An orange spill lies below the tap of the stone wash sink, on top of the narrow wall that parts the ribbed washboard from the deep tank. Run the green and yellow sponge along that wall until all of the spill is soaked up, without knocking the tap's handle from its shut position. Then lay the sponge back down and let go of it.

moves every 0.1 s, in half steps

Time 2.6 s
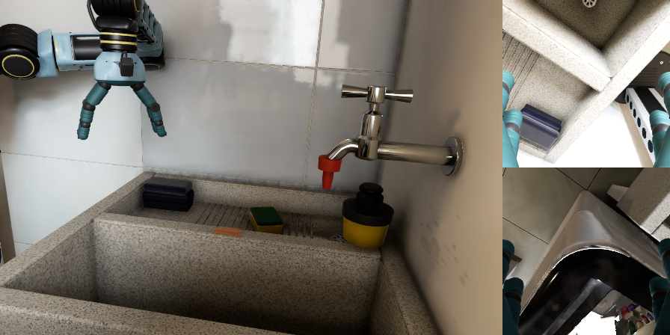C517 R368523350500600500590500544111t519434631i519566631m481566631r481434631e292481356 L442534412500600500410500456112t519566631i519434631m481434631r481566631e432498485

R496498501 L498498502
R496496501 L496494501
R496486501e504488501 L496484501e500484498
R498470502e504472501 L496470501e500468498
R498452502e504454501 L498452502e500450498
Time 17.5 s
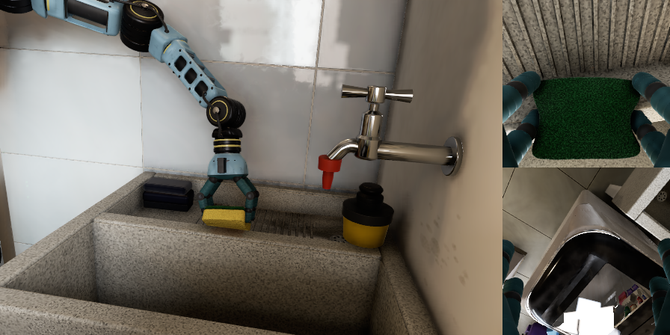C517 R368488350500600500590500544111t519434631i519566631m481566631r481434631e292446356 L490581429506595470597487479073t519545631i519455631m481456631r481545631e432485478

L430486516519484530500m500505500
L444476516531486522500m500505500
L462468522540490513500
L492464535541498499500
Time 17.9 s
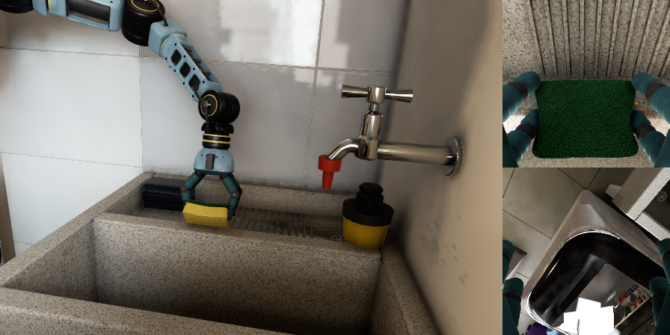C517 R368488350500600500590500544111t519434631i519566631m481566631r481434631e292446356 L480579432495598483599502486073t519545631i519455631m481455631r481544631e432481480

L522466549537506486500
L554472564530512479500
L576480574523518474500r500493500
L586490578517522473500
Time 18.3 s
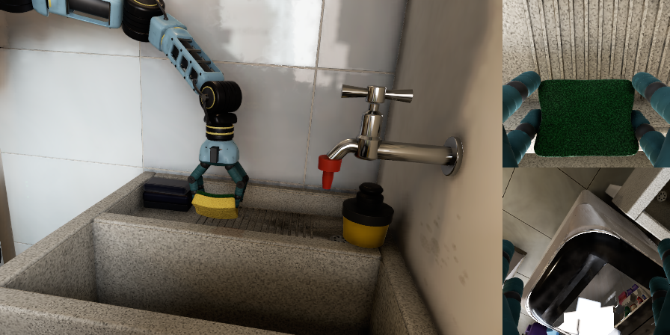C517 R368488350500600500590500544111t519434631i519566631m481566631r481434631e292446356 L486575440503600500598497481073t519545631i519455631m481455631r481543631e433479481

L583494572513524472500r500494500
L558498553508518477500
L533498530
L512498514501506492500r500495500
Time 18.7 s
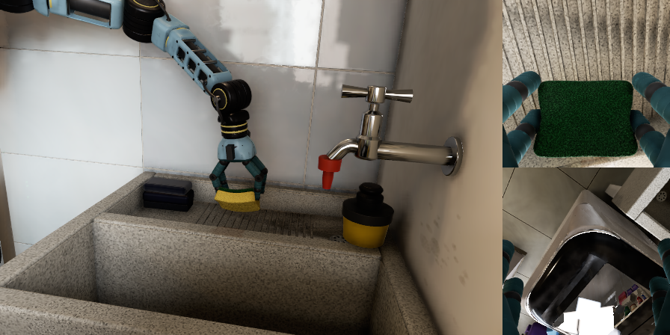C517 R368488350500600500590500544111t519434631i519566631m481566631r481434631e292446356 L497574449515599505595487471073t519545631i519455631m481455631r481543631e432480481

hold
hold
hold
L505496505508508491500r500496500
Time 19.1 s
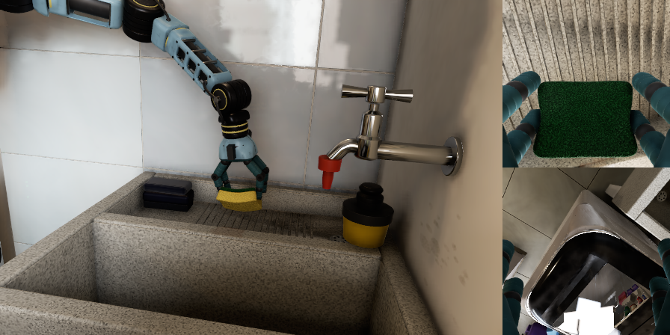C517 R368488350500600500590500544111t519434631i519566631m481566631r481434631e292446356 L498574450517599505594486470073t519545631i519455631m481455631r481544631e432480481

L512494510515516482500
L520494514523524476500
L523494516525530472500
L525496517528534470500
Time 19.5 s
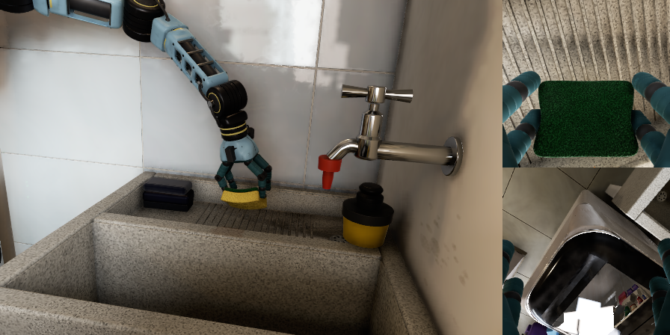C517 R368488350500600500590500544111t519434631i519566631m481566631r481434631e292446356 L501574452527596512589480459073t519545631i519455631m481455631r481544631e432479482

L527498517528536470500
L526500515530536471500
L526502515529538473500
L524506512529538475500
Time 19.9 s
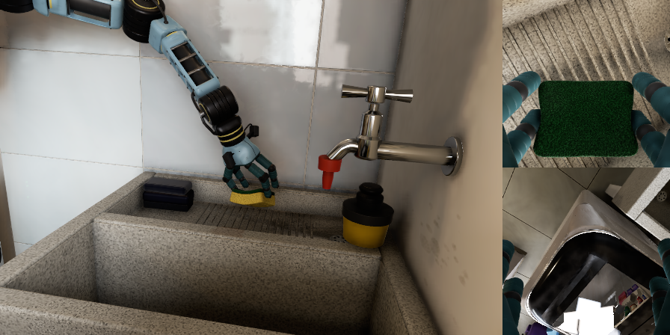C517 R368488350500600500590500544111t519434631i519566631m481566631r481434631e292446356 L506574454544588519576475440073t519545631i519455631m481455631r481544631e432480482

L522508512531540477500r500496501
L521512510530540479500
L519516509530542481500
L519520509530542481500
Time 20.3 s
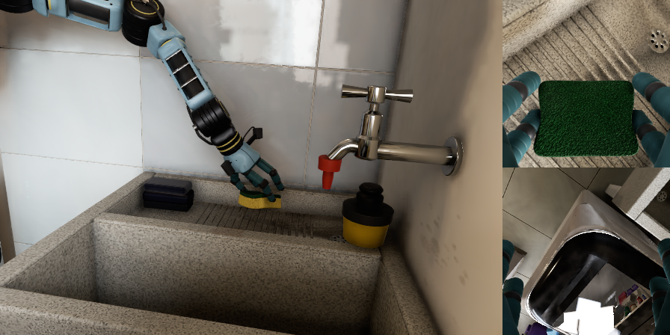C517 R368488350500600500590500544111t519434631i519566631m481566631r481434631e292446356 L510576456558579521558479421073t519545631i519455631m481455631r481546631e432482481

L517524507529542483500r500494500
L513530504531542485500e499528471
L511534504531542487500r500493500
L508544501530540489500
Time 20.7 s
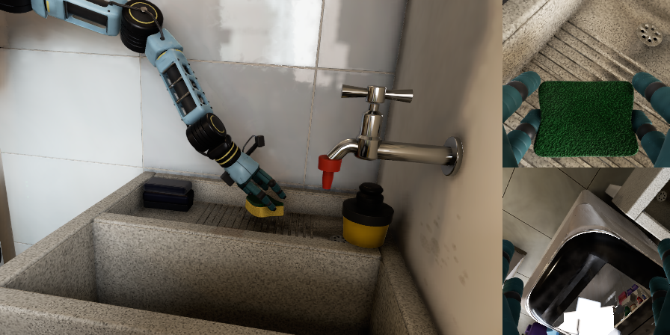C517 R368488350500600500590500544111t519434631i519566631m481566631r481434631e292446356 L514580457568570519537488408073t519545631i519455631m481455631r481545631e432486477

L506550501528536493500
L502552500521526496500
L500546500513516496500
L498530502
